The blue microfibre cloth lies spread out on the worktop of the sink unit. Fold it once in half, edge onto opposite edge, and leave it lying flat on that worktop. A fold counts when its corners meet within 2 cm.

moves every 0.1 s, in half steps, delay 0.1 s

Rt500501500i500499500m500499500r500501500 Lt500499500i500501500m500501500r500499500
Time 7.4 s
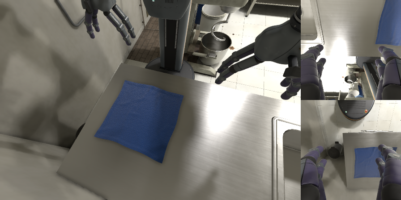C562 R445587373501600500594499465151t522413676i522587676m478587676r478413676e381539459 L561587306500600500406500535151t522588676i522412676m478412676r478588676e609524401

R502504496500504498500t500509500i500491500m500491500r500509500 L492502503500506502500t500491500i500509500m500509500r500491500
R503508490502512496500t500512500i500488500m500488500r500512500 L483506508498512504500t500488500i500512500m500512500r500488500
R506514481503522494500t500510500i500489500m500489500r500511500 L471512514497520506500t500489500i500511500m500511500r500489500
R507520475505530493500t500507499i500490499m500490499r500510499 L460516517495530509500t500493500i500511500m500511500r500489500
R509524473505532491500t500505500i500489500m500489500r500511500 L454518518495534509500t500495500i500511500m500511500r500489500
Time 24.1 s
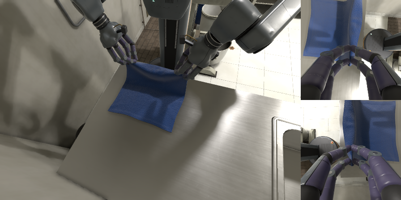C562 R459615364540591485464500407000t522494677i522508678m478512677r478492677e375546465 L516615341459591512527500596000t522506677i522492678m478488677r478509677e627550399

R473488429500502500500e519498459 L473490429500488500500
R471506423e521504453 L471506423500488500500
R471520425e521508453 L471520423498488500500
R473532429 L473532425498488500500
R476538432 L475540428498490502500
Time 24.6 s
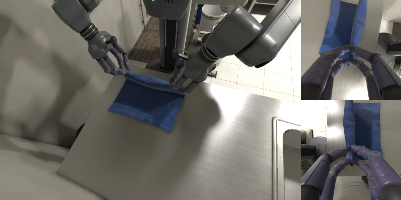C562 R451614346540591485463501407000t522494677i522508678m478512677r478492677e380546453 L509614323459591508517499599000t522506677i522492678m478488677r478509677e614543390

R476544434 L476544432498494502500
R474548435 L476550434498496500500
R474550435e525524455 L478552434
R476550438e527524456 L478552438
R481546446e525526461 L479548446
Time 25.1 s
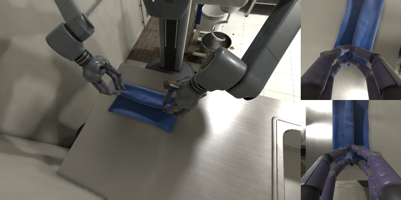C562 R444626327540591485463501407000t522494677i522508678m478512677r478492677e386553440 L502626304458591506512499599000t522506677i522492678m478488677r478509677e599546379

R485540456e522526467 L484542454
R488528467 L490530465
R491518479 L491520477
R495508489 L497510488
hold
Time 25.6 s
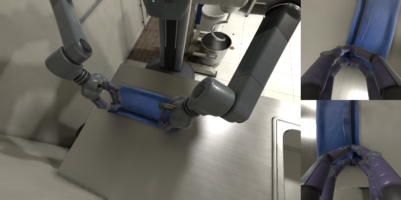C562 R440636316540591485463501407000t522494677i522508678m478512677r478492677e391559431 L497636293458591506512499599000t522506677i522492678m478488677r478509677e588552372

hold
hold
hold
hold
hold
hold
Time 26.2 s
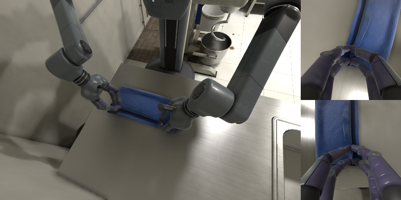C562 R439636316539591485463500407000t522494677i522508678m478512677r478492677e391560431 L497637292458591505512500599000t522506677i522492678m478488677r478509677e588552371

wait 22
Rt500511495i500482492m500484494r500516493 Lt500489495i500518492m500514494
R500500498t500502497i500492495m500493496r500507495 L498500498t500498497i500508495m500506496r500494496
R498500496t500488499i500509498m500506498r500491498 L498500496t500512499i500491498m500493499r500509498
R497500492t500485498i500519498m500515499r500482498 L497500492t500516499i500481499m500485500r500518499
R494500485t500482500i500519500m500517500r500481500 L494498485t500518500i500481500m500483501r500519500
R491498475m500511500 L491496475i500487500m500489500r500512500
R486494467m500504500r500495500 L488494467m500496500r500505500
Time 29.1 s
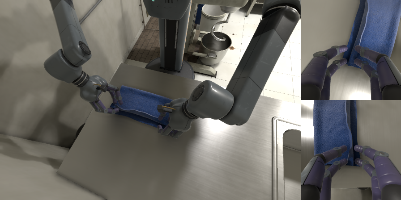C562 R439636314539591485463500407024t522478676i522522676m478524676r478477676e393560429 L496637290458591505512500599025t522522676i522478676m478476676r478523676e586553371

R488486463i500502500 L486488463r500501500
R488458467e530492480 L488458467
R491430477e527476487 L491428477
R497408492e518466498 L495408493e490480503
R503404506e509462505 L501404506e503476508
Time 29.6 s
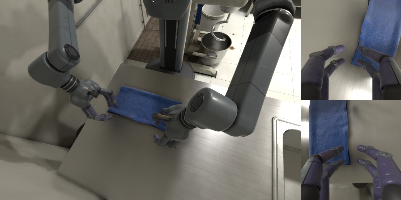C562 R435628305539591485463500407035t522473676i522527676m478528676r478472676e400560423 L493628281458591505512500599036t522527676i522472676m478472676r478528676e577554368

R504414514e499464512 L506414513
R506430515e494470519 L506430517
R503462512 L504464514
R502488504 L502488504
hold
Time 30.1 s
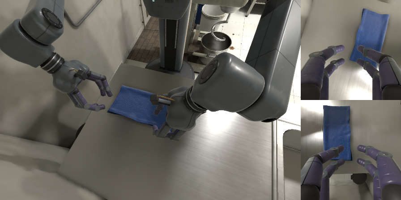C562 R436608308539591484463500407035t522473676i522527676m478528676r478472676e400552426 L494608285458591505512500599036t522527676i522472676m478472676r478528676e579547371

hold
hold
hold
R500498504 L498498502
L498498502
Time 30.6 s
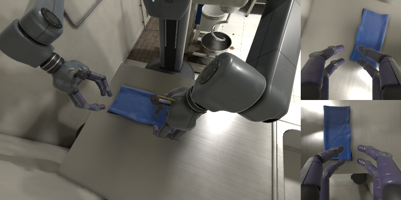C562 R436608308539591485463500407035t522473676i522527676m478528676r478472676e400552426 L494608284458591505512500599036t522527676i522472676m478472676r478528676e579547371

hold
hold
hold
R500498502
hold
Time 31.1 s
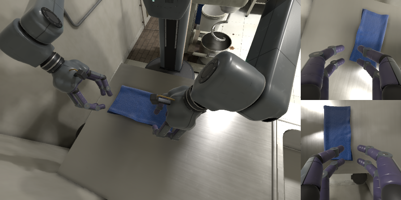C562 R436608308539591485463500407035t522473676i522527676m478528676r478472676e400552426 L494608285458591505512500599036t522527676i522472676m478472676r478528676e579547371

hold
hold
hold
hold
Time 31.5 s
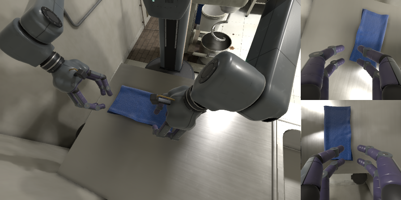C562 R436608308539591485463500407035t522473676i522527676m478528676r478472676e400552426 L494608285458591505512500599036t522527676i522472676m478472676r478528676e579547371

hold
R500500500
done
